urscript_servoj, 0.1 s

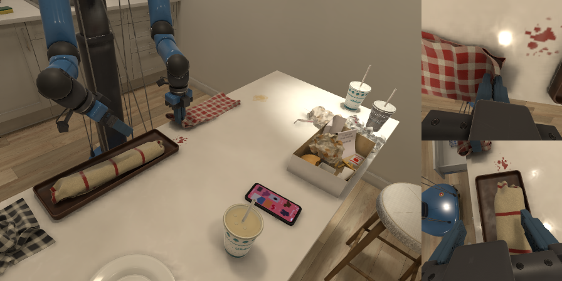R joints 26 25 83 41 -115 -102, 550 -299 1045, 9 61 -78, 99 -1 10, 94. L joints -30 28 68 -3 -96 27, 542 -36 945, 3 4 -100, -4 -100 -4, 7. Torso joints 809. Base. Camera 1194 -635 1560, -49 61 -63, 73 68 9
servoj([0.4557, 0.4380, 1.4405, 0.7085, -2.0051, -1.7873]) # right
rq_move(0) # right
servoj([-0.5211, 0.4925, 1.1882, -0.0527, -1.6742, 0.4736]) # left
rq_move(236) # left
set_torso([0.809])
set_base([0.000, 0.000, 0.0000])

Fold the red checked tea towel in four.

servoj([-0.5144, 0.4616, 1.3058, -0.0601, -1.7291, 0.4627]) # left
rq_move(240) # left
set_base([0.000, 0.000, -0.0002])
